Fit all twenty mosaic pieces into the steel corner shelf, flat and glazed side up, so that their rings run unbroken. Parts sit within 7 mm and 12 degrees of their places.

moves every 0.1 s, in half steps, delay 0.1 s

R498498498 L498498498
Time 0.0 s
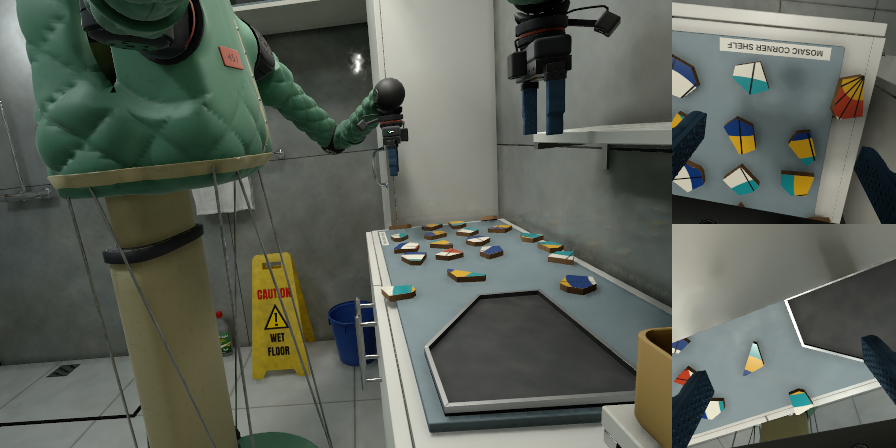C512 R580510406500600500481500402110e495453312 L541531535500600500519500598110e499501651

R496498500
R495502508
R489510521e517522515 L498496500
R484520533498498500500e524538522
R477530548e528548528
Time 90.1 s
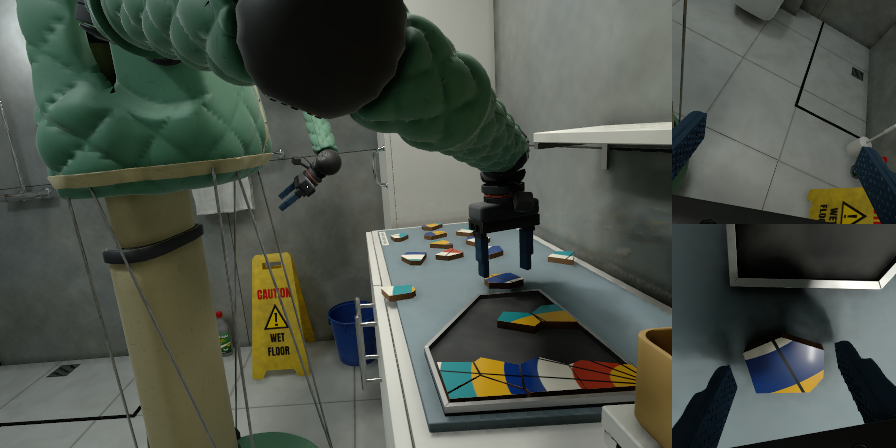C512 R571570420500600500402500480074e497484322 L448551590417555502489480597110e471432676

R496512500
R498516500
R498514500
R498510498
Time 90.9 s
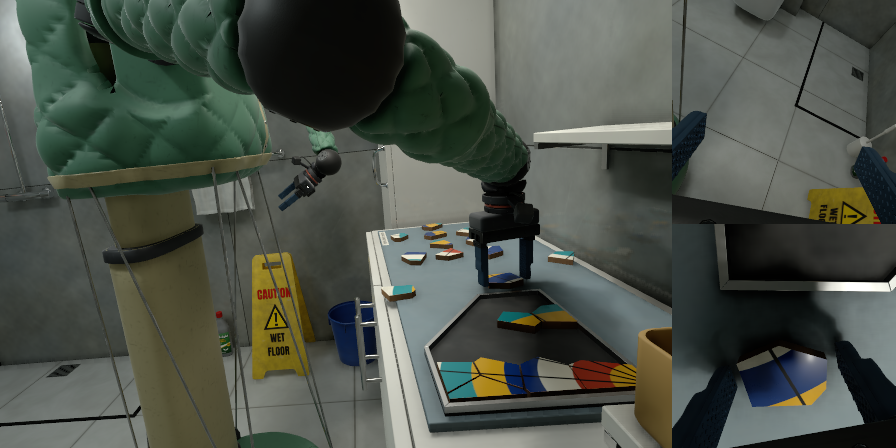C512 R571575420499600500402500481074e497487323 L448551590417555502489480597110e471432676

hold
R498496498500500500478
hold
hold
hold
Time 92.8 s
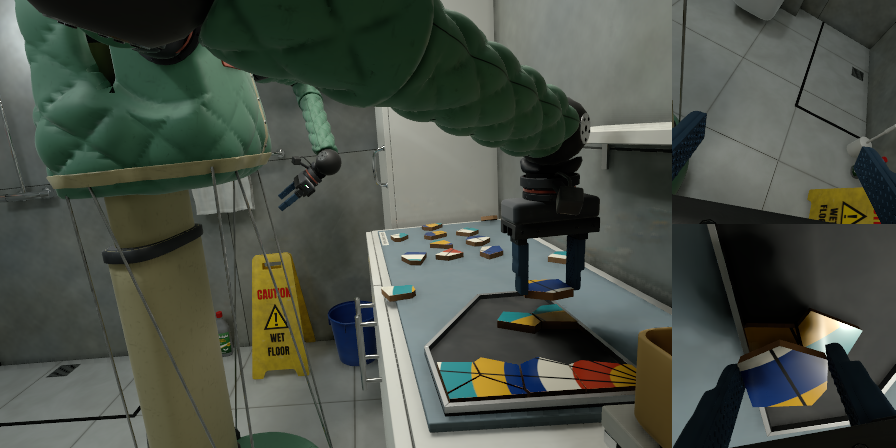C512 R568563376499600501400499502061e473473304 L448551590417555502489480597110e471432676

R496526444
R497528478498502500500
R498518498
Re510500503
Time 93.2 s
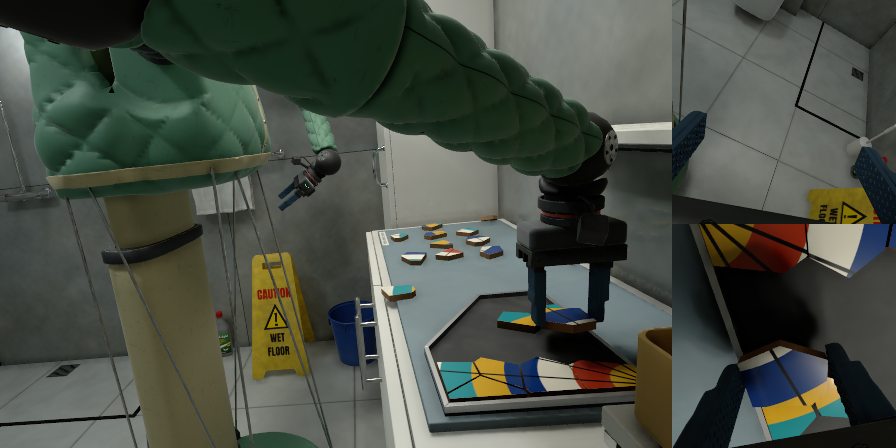C512 R568569366499600501400499506061e467473302 L448551590417555502489480597110e471432676

hold
hold
R496498500502500500500
hold
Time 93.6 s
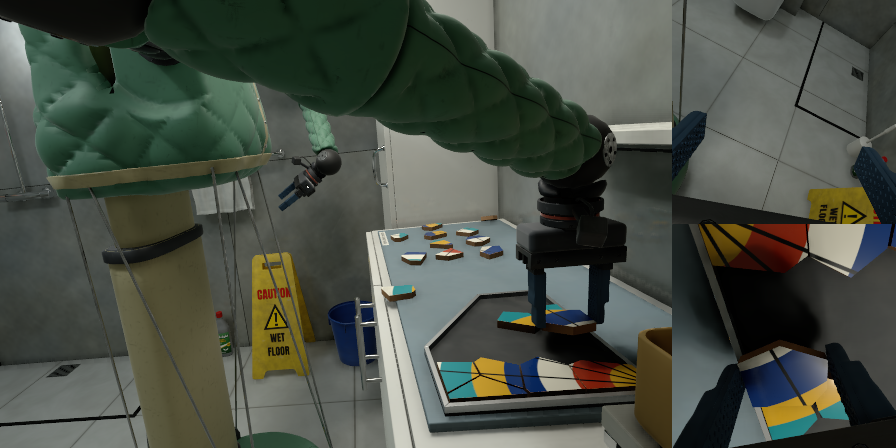C512 R568569366499600501400499506061e467473302 L448551590417555502489480597110e471432676

R498502500
R498508500
R498514500
R498514500502500500500
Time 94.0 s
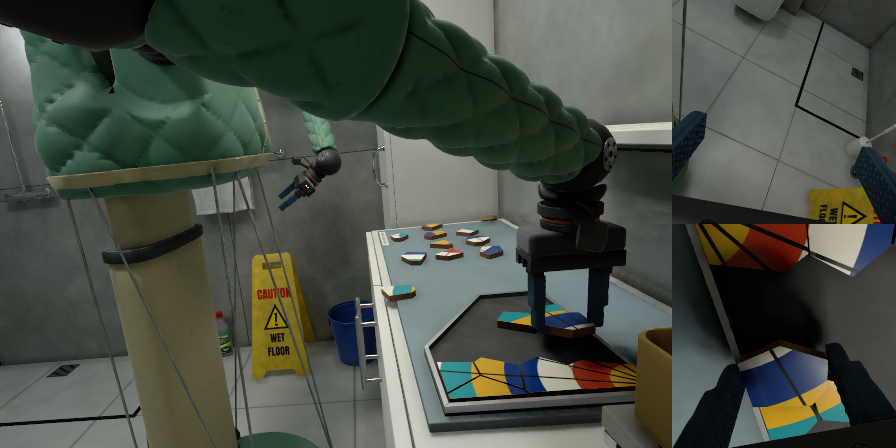C512 R568570366499600501400499506061e467473302 L448551590417555502489480597110e471432676

R498512498
R498506498
R498502498
R498500498
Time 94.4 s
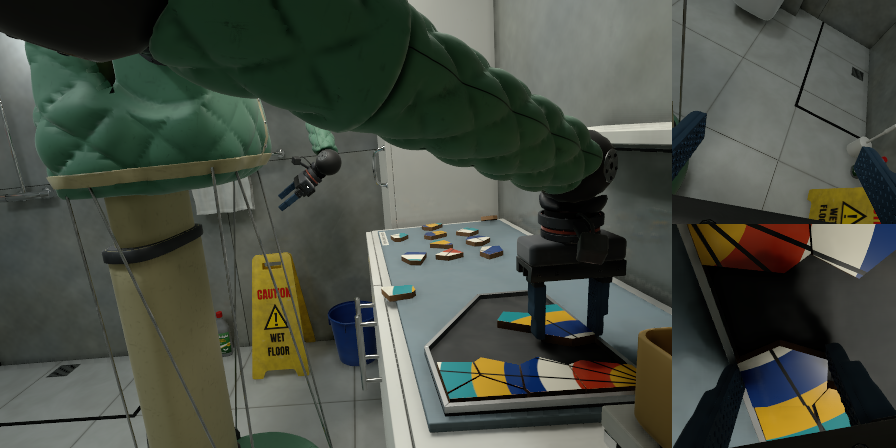C512 R568573367499600502400499506061e468475302 L448551590417555502489480597110e471432676

hold
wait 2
R498498500500500500510
R498498500500500500505
hold
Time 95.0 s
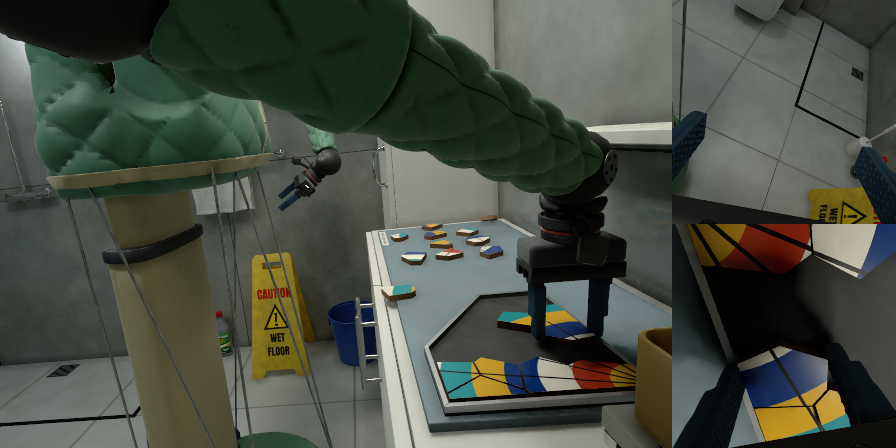C512 R568574367499600502400499506061e468475302 L448551590417555502489480597110e471432676

hold
hold
hold
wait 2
R498482500
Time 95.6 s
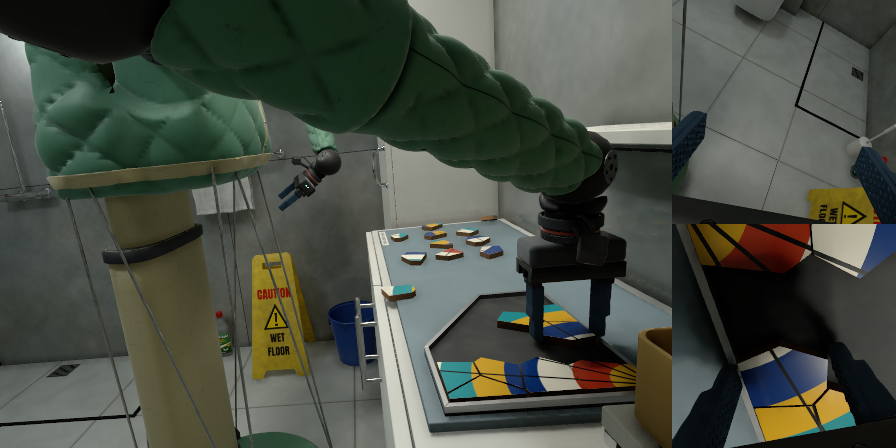C512 R568573367499600502400499506066e468475302 L448551590417555502489480597110e471432676

R499464508
R503458542500506500500
R507462582500512500500
R514476617498516500500e573516537
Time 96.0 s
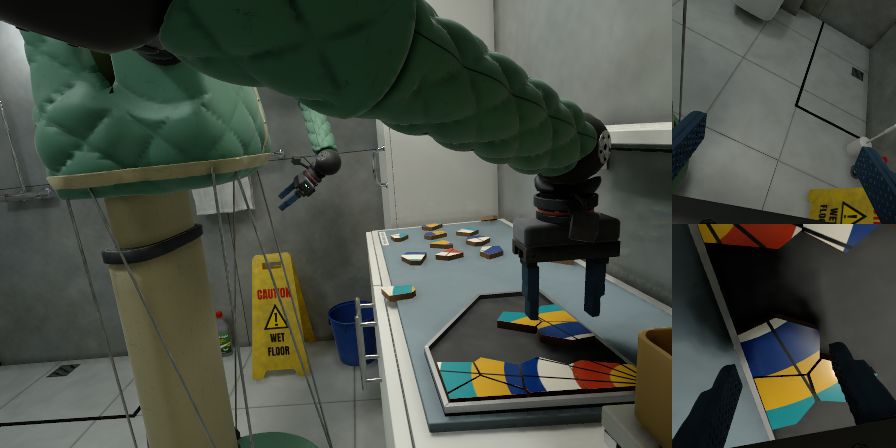C512 R569567373499600502400499508066e469474302 L448551590417555502489480597110e471432676

R517490629498520500500
R517496635500522500500
R515498635500524500500
R515496633500524500500
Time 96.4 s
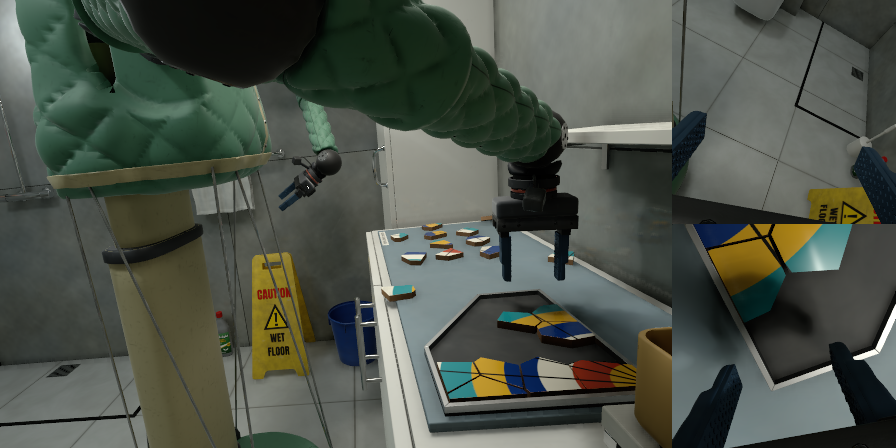C512 R572565397499600501402499521066e484479311 L449551590416555502489480597110e471432676

R513498635500526500500
R513498633500528500500e586536582
R515498633500528498500
R517496635500526498500
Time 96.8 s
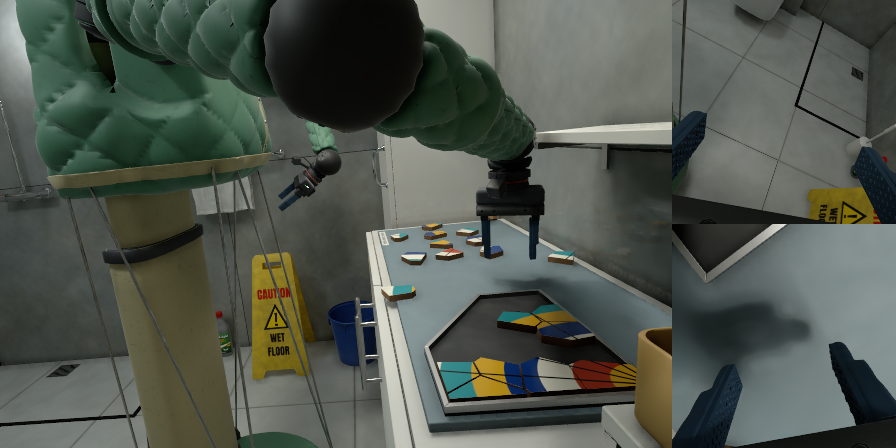C512 R576565429499600501409499542066e501487326 L448551590417555502489480597110e471432676

R515498633500526500500
R515496635500526500500
R515498635500526498500
R515498635500524498500
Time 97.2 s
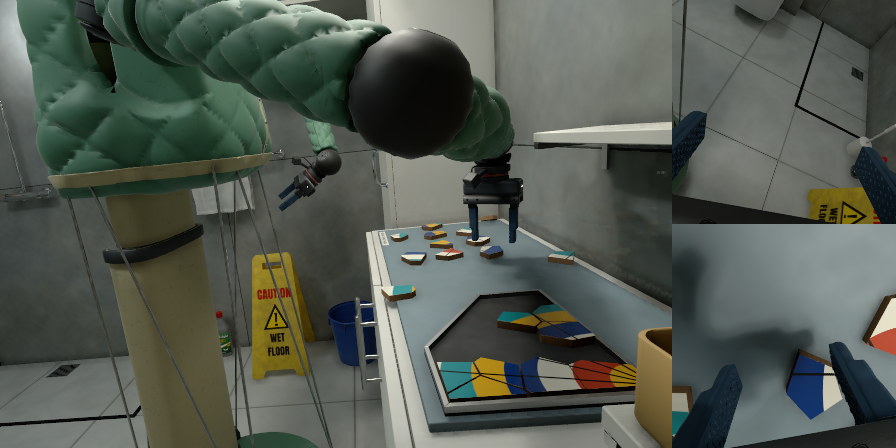C512 R580565458499600500419499559066e516495346 L448551590417555502489480597110e471432676

R515498635500520500500
R515500629500518500500
R512506613500516498500
R507518574500510498500
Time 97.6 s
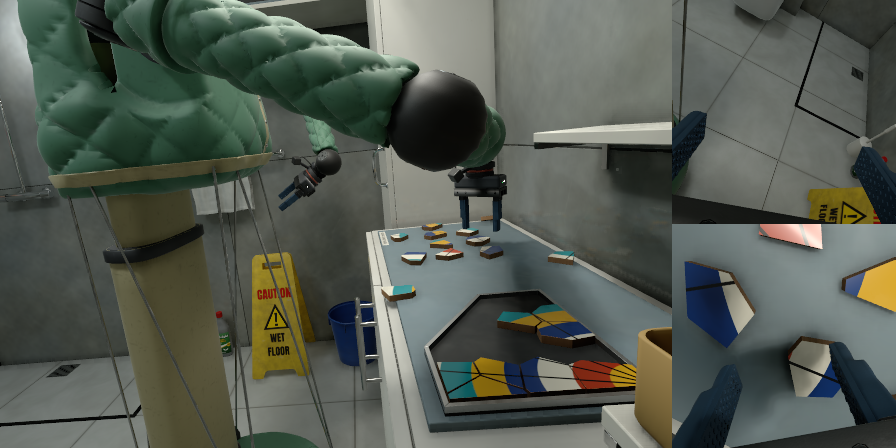C512 R584566487499600500429500571066e528501370 L448551591417555502489480597110e471433676

R502524536
R501516508
R498504500
hold
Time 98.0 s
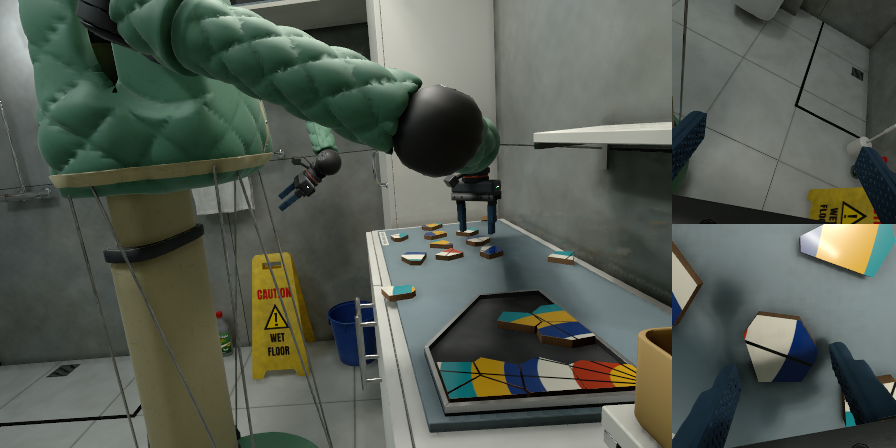C512 R585570494500600500431500573066e531504380 L448551590417555502489480597110e471433676

hold
R496506500
R496514498
R496516498
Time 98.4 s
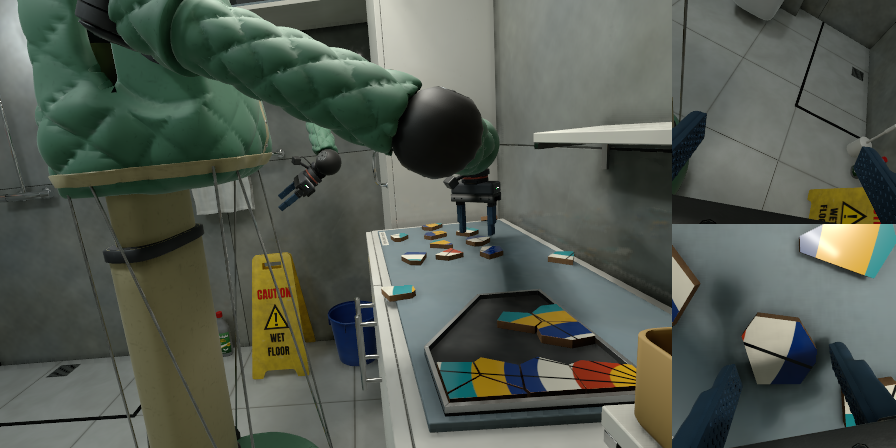C512 R585572495500600500431500573066e531504380 L448551590417555502489480597110e471433676

R498514498
R498510498
R498506498
hold
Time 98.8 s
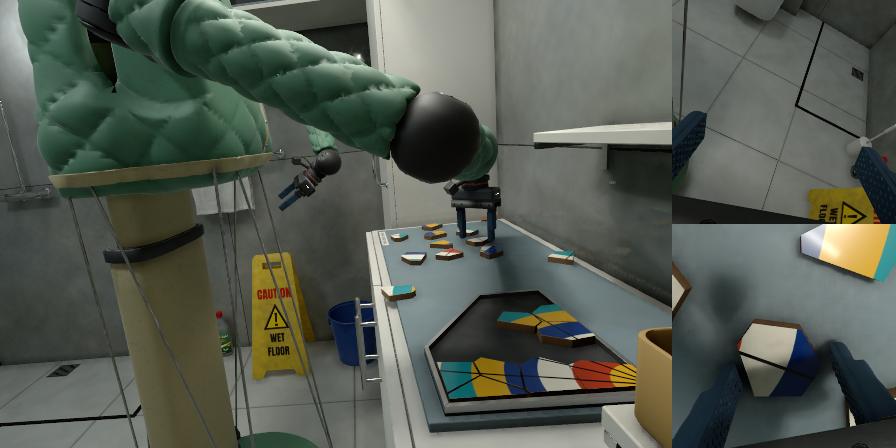C512 R585575494500600500431500573066e530506381 L448551590417555502489480597110e471433676

hold
R498496498
hold
R498496498500500500476
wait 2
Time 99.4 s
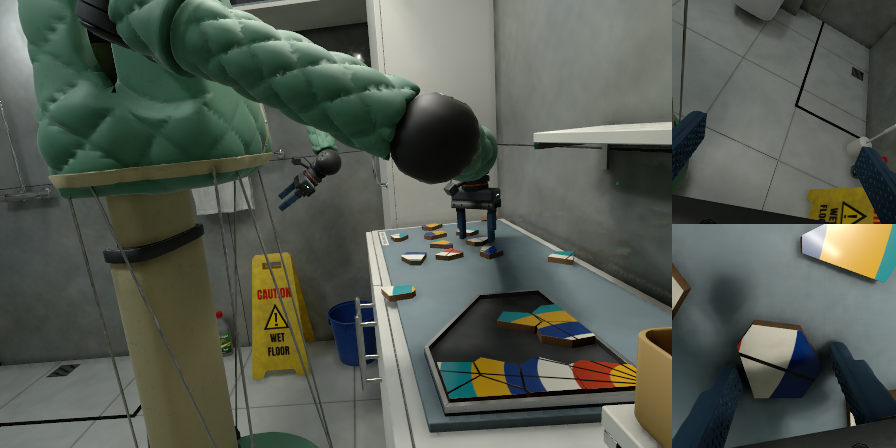C512 R584575494500600500431500573066e530506381 L448551590417555502489480597110e471433676

hold
hold
hold
R498480498
R496462494
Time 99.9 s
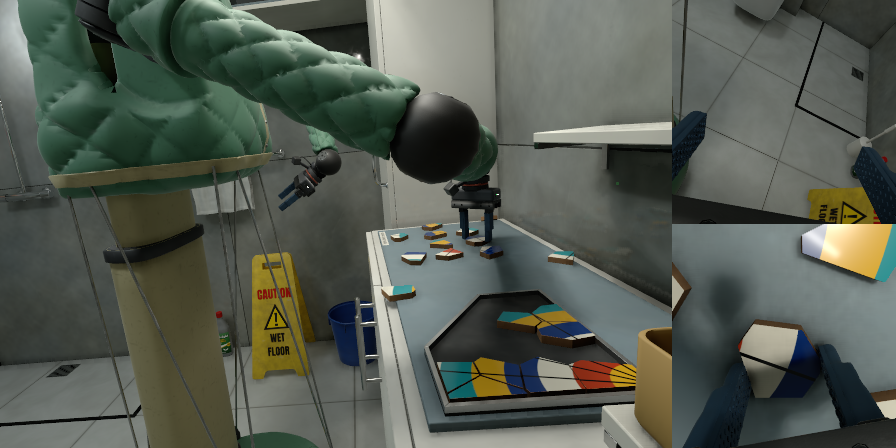C512 R585575494500600500431500573051e530506381 L448551590417555502489480597110e471433676

R492444468500498500500
R486438437500494500500
R481452399500492500500
R476476375500490500500
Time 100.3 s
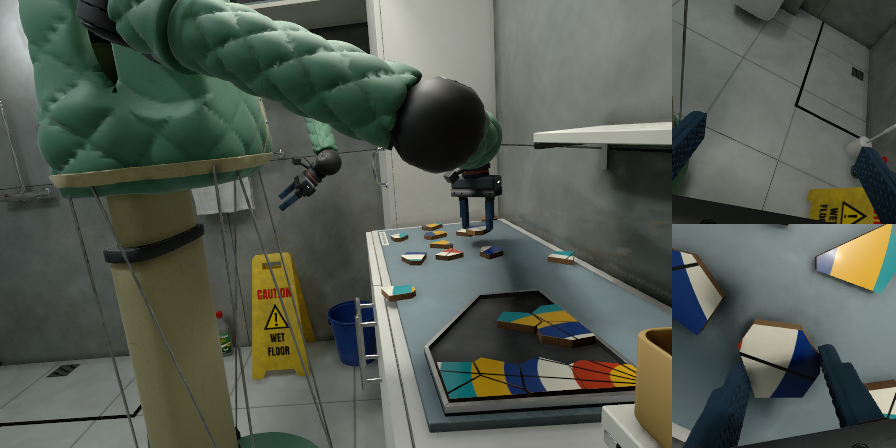C512 R583565488500600500430500571051e530501373 L449551591417555502489480597110e471433676

R473492368500488502500
R473496364500488502500
R473498368500488500500
R473500367500486500500
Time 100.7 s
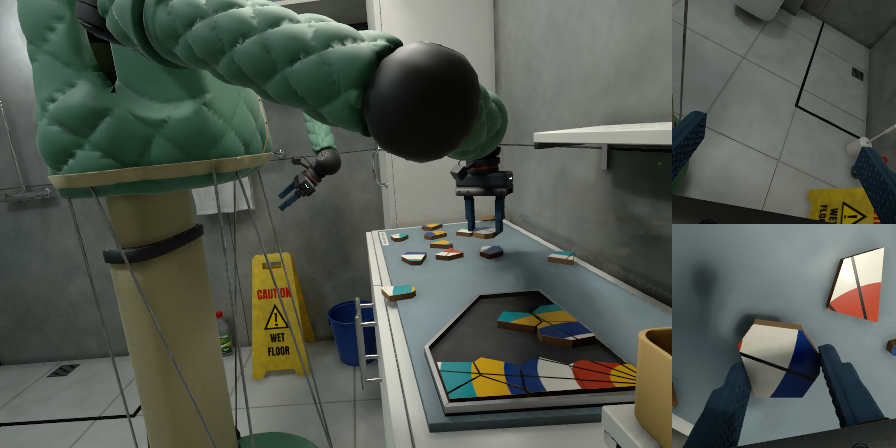C512 R578562461500600500424500565051e519496350 L448551590417555502489480597110e471433676

R473498366500486500500
R473498364500486500500
R473498366500486500500
R473498366500486502500e427464427
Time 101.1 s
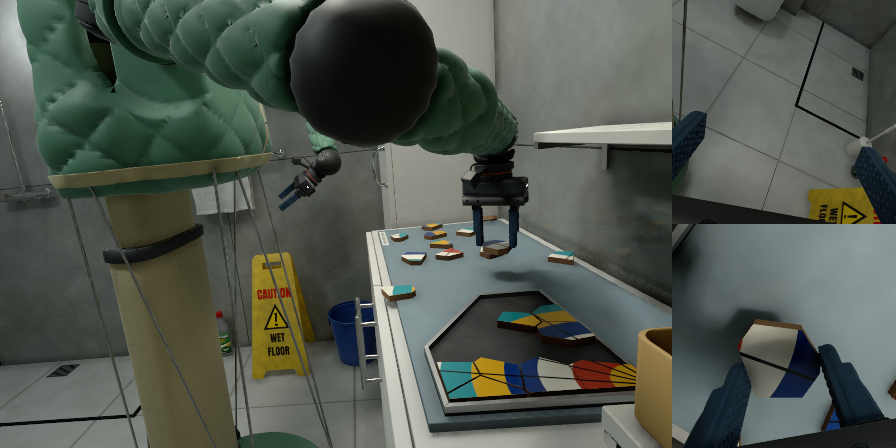C512 R573562432501600500418500557051e502490329 L448551590417555502489480597110e471432676

R473496366498486502500e427458431
R473496366500486500500e421460435
R475498369500486500500e422466443
R475498363500488500500e418466445
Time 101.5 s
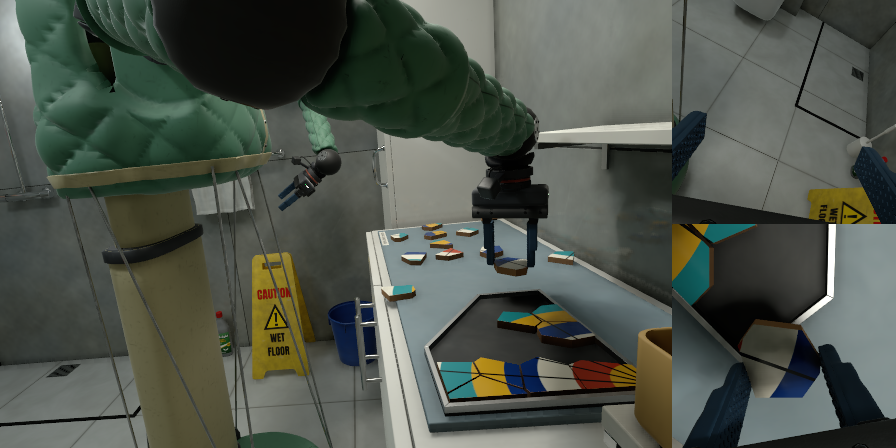C512 R567562404500600500412500548051e484481312 L448551590417555502489480597110e471432676

R473496364500488500500e421468453
R473498368500488500500e425466459
R476506377498490500500
R479516391498494500500
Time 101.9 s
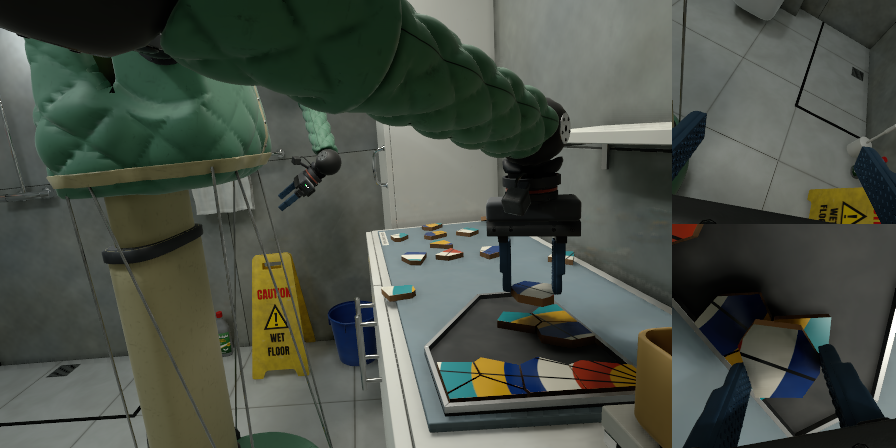C512 R562562375500600500408500539051e466473301 L448551590417555502489480597110e471432676

R485528429500496500500
R492534468
R498524494
hold
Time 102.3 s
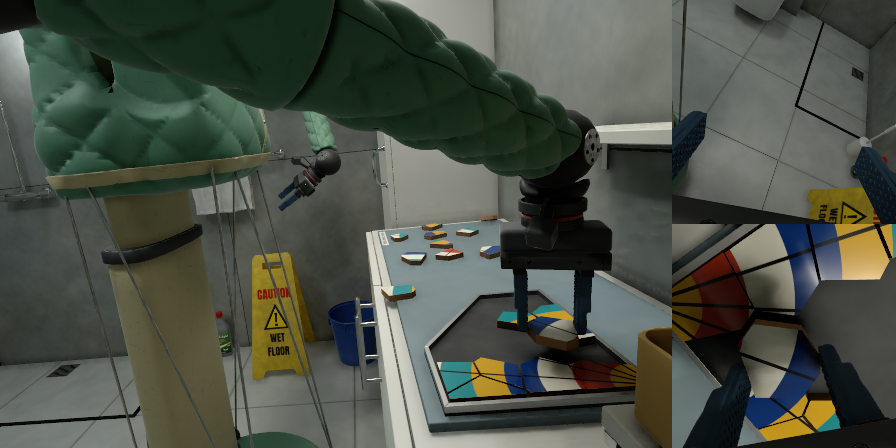C512 R559568360499600500407499536051e457472298 L448551590417555502489480597110e471432676

R498496500
hold
hold
hold
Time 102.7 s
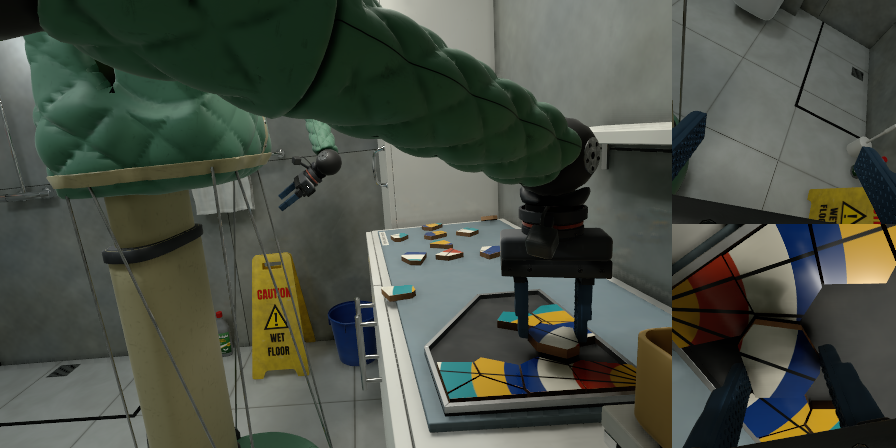C512 R559569359500600500407500536051e457472298 L448551590417555502489480597110e471432676

R498498500
hold
hold
R498498500
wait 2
R498504500500498498500
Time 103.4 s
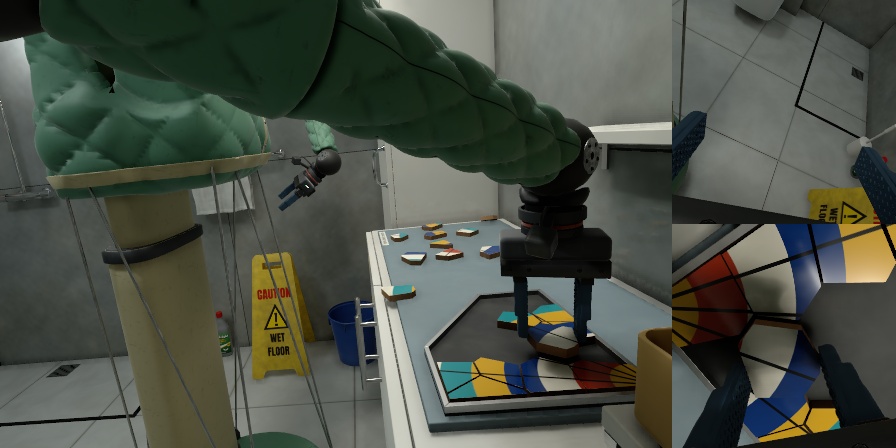C512 R559569360500600500407500536051e457472298 L448551590417555502489480597110e471432676

R500512500
R498516500
R498514500
R498510500
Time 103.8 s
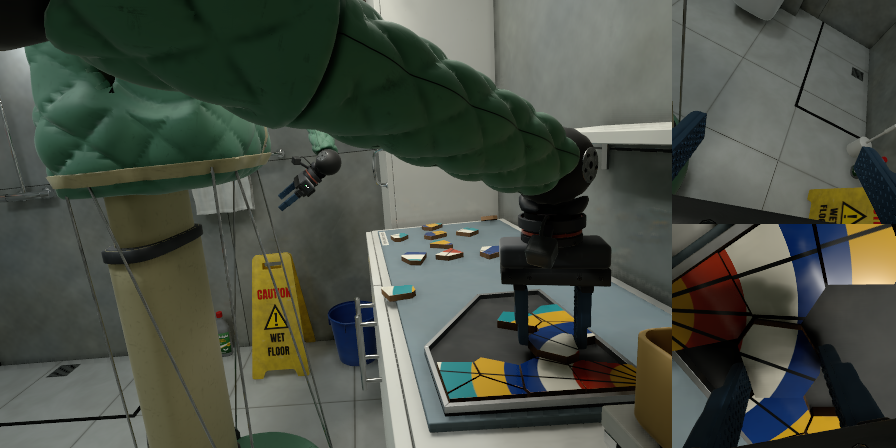C512 R559572360500600500407500536051e458473298 L448551590417555502489480597110e471432676

R498504500
R498500500
R498500500
hold
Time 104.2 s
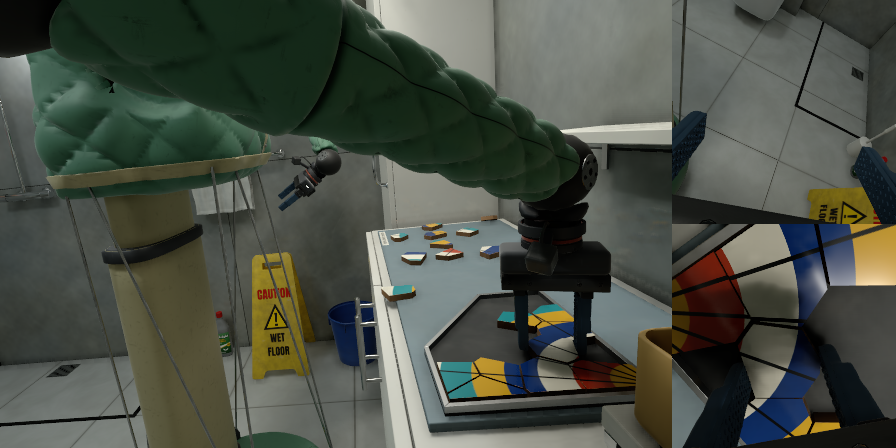C512 R559574360500600500407500536051e458474299 L448551590417555502489480597110e471432676

hold
hold
R498498500500500500510
R498498500500500500505
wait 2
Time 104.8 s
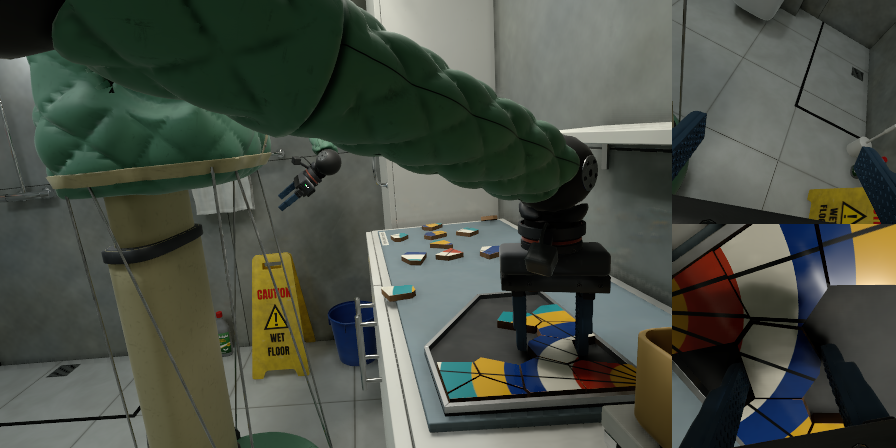C512 R559574360500600500407500536056e458474299 L448551590417555502489480597110e471432676

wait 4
R498480498500498500520
R498464506500496500500
R499458540500486498500
R497462580500474500500e541500513
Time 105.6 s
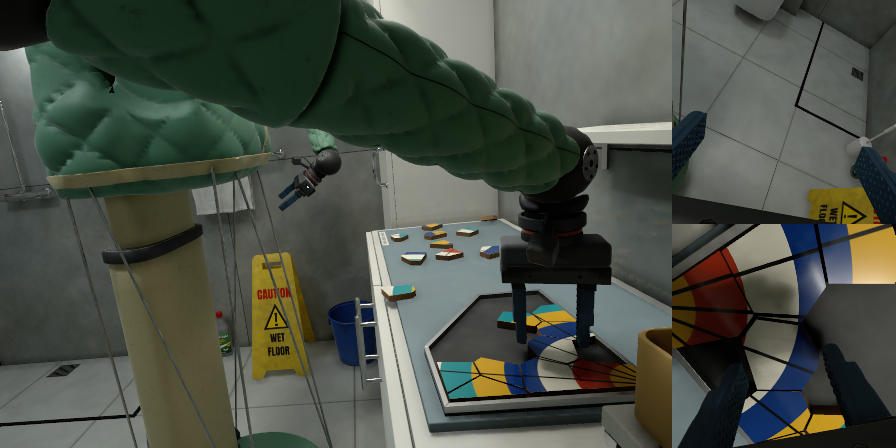C512 R560570360500600500406500534062e458473298 L448551590417555502489480597110e471432676

R499474610500462500500e562510524
R501486628500452500500e576522535
R499496634500446500500e585530544
R499496636500442500500e589526548
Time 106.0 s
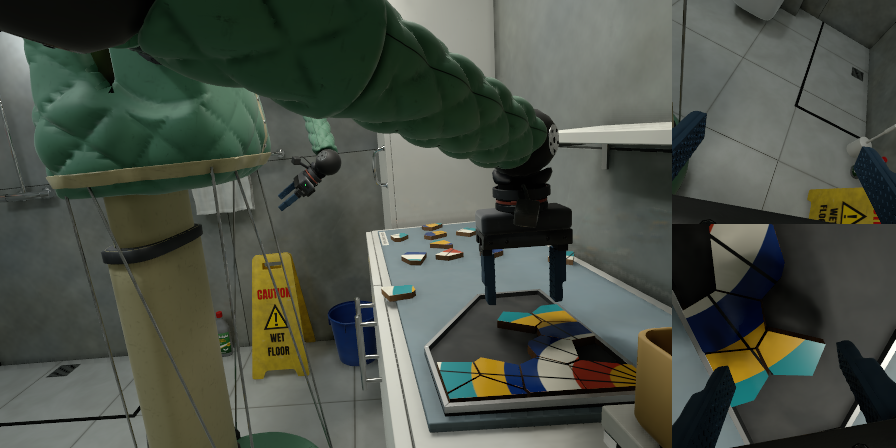C512 R560565382501600500400501509076e468474302 L448551590417555502489480597110e471433676

R499498632500440500500e592524554
R497498636500438500500e594524560
R497498635500436500500
R499496630500438500500
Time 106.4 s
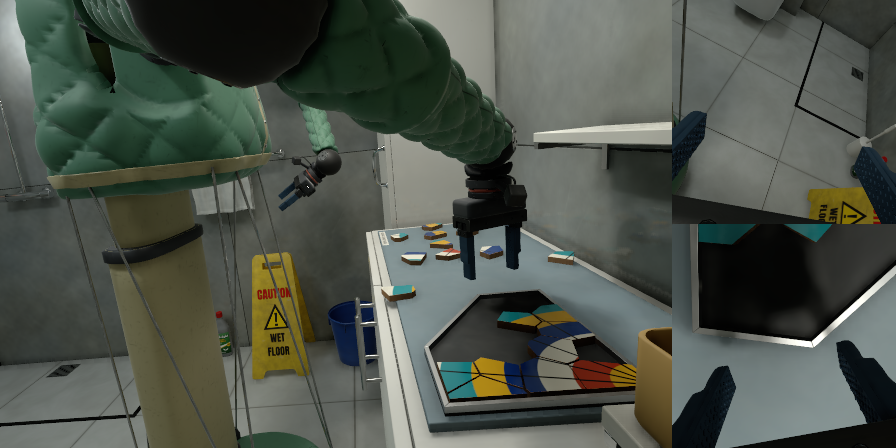C512 R560565411501600500407500464076e487479313 L448551590417555502489480597110e471432676

R499498632502438500500
R499498632502440500500
R499498634500444500500
R499498634500448500500e593510600
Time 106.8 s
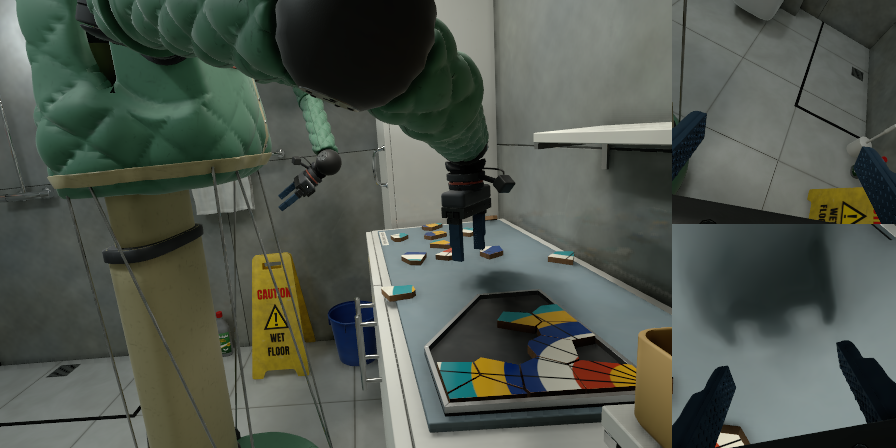C512 R560565440501600500432500427076e506484329 L448551590417555502489480597110e471432676

R498502622500456500500
R497508608502464500500
R497518570502478500500
R496524534
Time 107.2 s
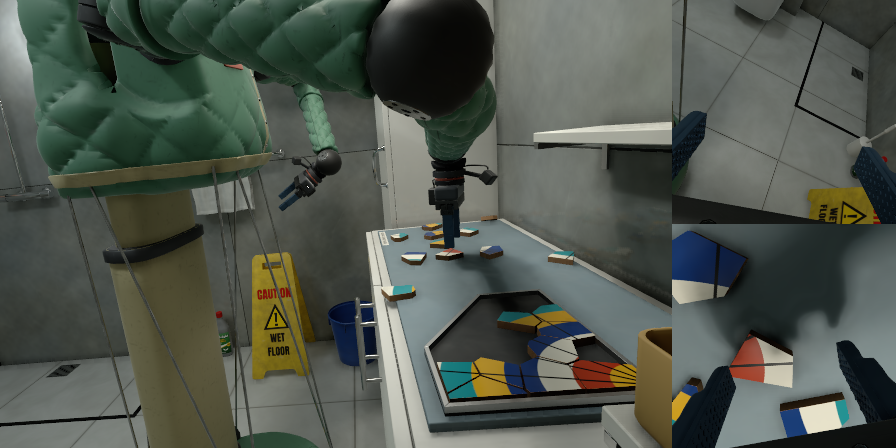C512 R560567467500600500460500408076e522486349 L449551591417555502489480597110e471433676

R497516508500498500500
R498504500
hold
hold
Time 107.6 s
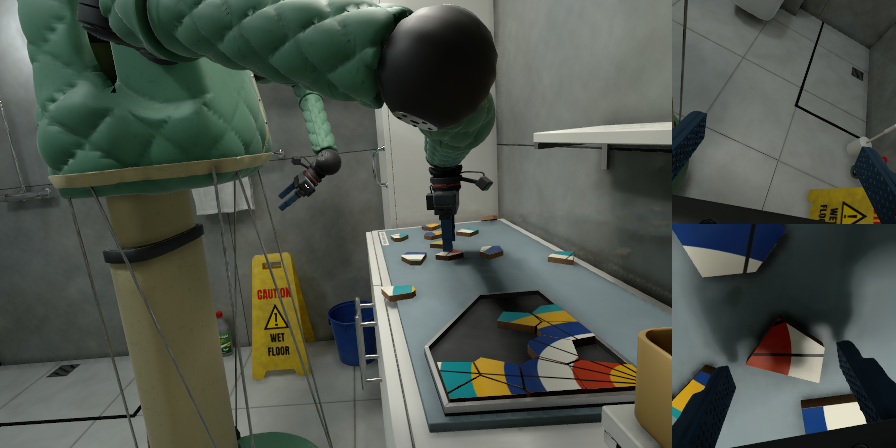C512 R560570471500600500465500407076e525488353 L448551590417555502489480597110e471433676

R498506500
R498512498
R498514496
R498512496
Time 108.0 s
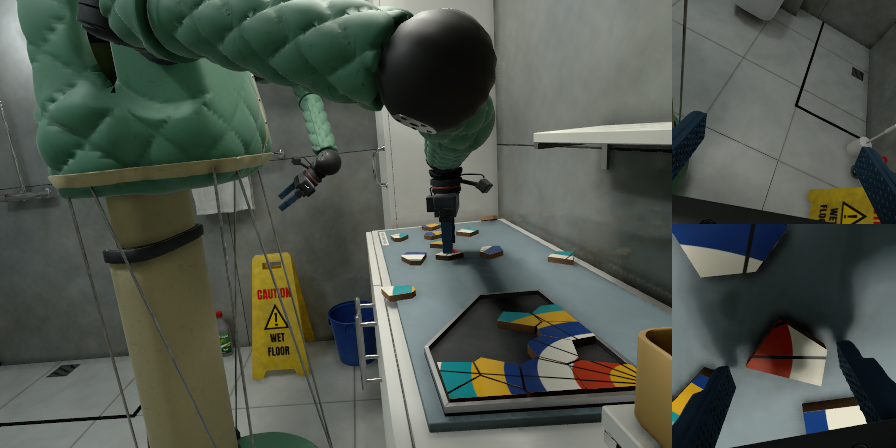C512 R560572472500600500464500407076e525489354 L448551590417555502489480597110e471433676

R498510498
R498506498
hold
hold
